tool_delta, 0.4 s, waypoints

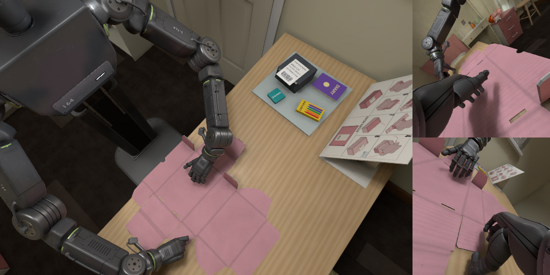R -174 872 -68, 8 100 4, 91 -9 41, 29, tips 13 11 91, 13 68 91, 5 37 62, -8 34 55, -18 33 50. L -94 865 192, -3 100 -3, 67 5 74, 0, tips 58 -73 73, 22 -72 103, 4 -79 109, -13 -70 104, -31 -63 90. Base. Camera 1669, -8 93 35, 100 8 0

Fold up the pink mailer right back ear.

R501498515500500500499t500499500i500500501m500500500r500500500l500500500 L503495525499500500501t499500500i498515497m500517498r502515497l503512498 B500500499
